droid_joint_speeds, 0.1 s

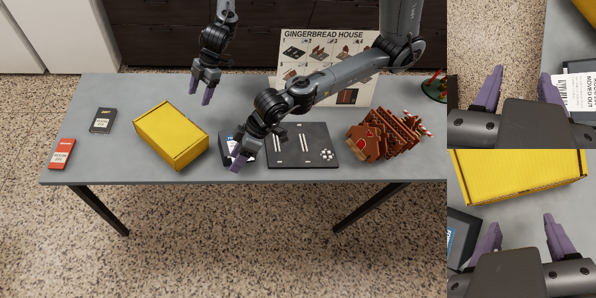R joints 1 21 -65 108 22 -73 27, 309 -7 1015, 35 12 -93, 32 -95 0, 62. L joints -37 5 2 121 0 -58 -29, 307 288 1019, 44 7 -90, -46 -84 -29, 52. Torso joints 722. Base. Camera 516 624 1678, -25 -49 -83, -91 40 3

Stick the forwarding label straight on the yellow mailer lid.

[0.00, 0.00, 0.00, 0.00, 0.00, 0.00, 0.00, 0.34, -0.13, 0.15, 0.25, -0.07, -0.82, 0.56, 0.12, 0.45, 0.000, 0.000, 0.000, 0.00]
